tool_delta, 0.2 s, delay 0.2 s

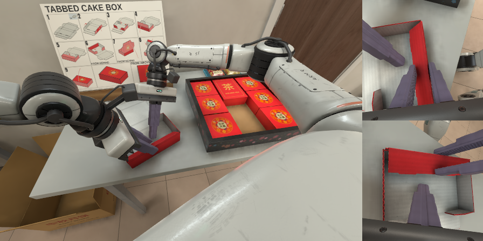R -100 382 281, -13 82 -55, -84 -39 -38, 0. L -95 357 217, 34 91 25, 58 1 -81, 26. Base. Head -32 48. Camera 401, 0 74 67, 100 0 0

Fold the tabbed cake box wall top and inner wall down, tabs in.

R498497507501501501500 L494502514499500500499 B500500500 E501500
